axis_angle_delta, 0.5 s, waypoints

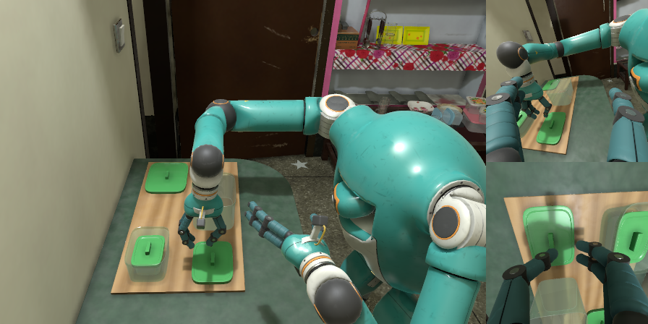R 520 -74 888, 8 -3 -100, 96 -28 9, 27, tips 0 -22 146, 12 22 147, -12 22 147. L 376 77 1053, -6 -100 -7, -95 8 -30, 126, tips 0 75 145, 12 -74 147, -12 -74 147. Base. Camera 676 637 1578, -29 -79 -53, -94 33 3

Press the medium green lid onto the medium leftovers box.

right position: -2.7 0.7 -3.7; rotation: 0.22 0.98 -0.02 0.8; gripper: 2.7; thumb: 0.0 0.1 0.0; index: 0.0 0.0 0.0; middle: 0.0 0.0 0.0
left position: 0.0 0.0 0.0
